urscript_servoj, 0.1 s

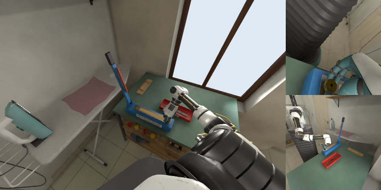R joints 2 48 83 83 -100 -107, 303 -431 97, 0 1 -100, -24 97 1, 20, tips 15 29 124, 24 64 125, 6 64 125, -10 41 63, -21 39 57. Torso joints 449. Base. Head -33 46. Camera 59 -50 793, 58 -37 -72, -54 -84 0
servoj([0.0432, 0.8348, 1.4513, 1.4519, -1.7388, -1.8589])
rq_move(202)
set_thumb([0.015, 0.029, 0.124])
set_index([0.024, 0.064, 0.125])
set_middle([0.006, 0.064, 0.125])
set_ring([-0.010, 0.041, 0.063])
set_little([-0.021, 0.039, 0.057])
set_torso([0.449])
set_base([0.000, 0.000, 0.0000])
set_head([-0.5691, 0.8075])

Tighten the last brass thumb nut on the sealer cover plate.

servoj([-0.1152, 0.9567, 1.5366, 1.6170, -1.4272, -1.6050])
rq_move(240)
set_thumb([0.017, 0.041, 0.121])
set_index([0.023, 0.059, 0.124])
set_middle([0.006, 0.058, 0.123])
set_ring([-0.010, 0.041, 0.061])
set_little([-0.020, 0.040, 0.054])
